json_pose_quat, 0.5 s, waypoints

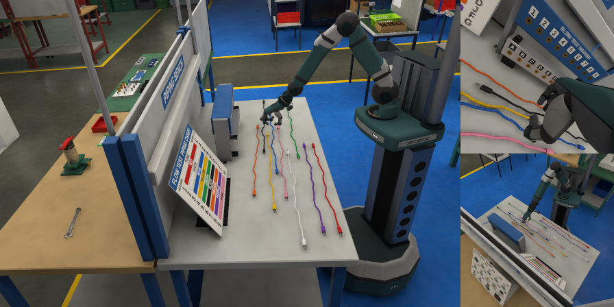R 493 -267 92, 0 0 -100, 83 -55 0, 15, tips 17 26 106, 17 69 107, 6 43 75. Base. Camera 1024 1180 964, -17 -81 -55, -96 26 -9
{"arm": {"position": [0.493, -0.267, 0.092], "rotation": [0.001, 0.881, 0.473, 0.001], "gripper": 0.015, "thumb": [0.017, 0.026, 0.106], "index": [0.017, 0.069, 0.107], "middle": [0.006, 0.043, 0.075]}, "base": [0.000, 0.000, 0.000]}

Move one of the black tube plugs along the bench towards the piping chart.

{"arm": {"position": [0.493, -0.268, 0.091], "gripper": 0.016, "thumb": [0.017, 0.025, 0.106]}, "base": [0.028, 0.001, 0.109]}
